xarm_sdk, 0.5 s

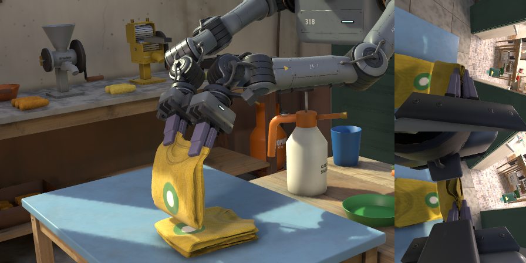R 785 68 1001, 67 45 -60, 72 -18 67, 8. L 812 182 1002, 69 26 -68, 72 -18 67, 9. Base. Camera 1586 1045 1337, -65 -72 -24, -73 68 -6
right.set_servo_cartesian([784.8, 68.3, 1000.6, 131.7, -26.2, 102.5])
right.set_gripper_position(74)
left.set_servo_cartesian([811.6, 182.4, 1001.7, 135.2, -17.9, 93.1])
left.set_gripper_position(77)
base.move(0.0, 0.0, 0.0)

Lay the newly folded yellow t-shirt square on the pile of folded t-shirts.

right.set_servo_cartesian([794.3, 68.3, 990.9, 126.3, -23.6, 104.7])
right.set_gripper_position(46)
left.set_servo_cartesian([821.5, 182.0, 991.9, 130.1, -15.8, 95.1])
left.set_gripper_position(37)
base.move(0.0, -0.1, 0.0)
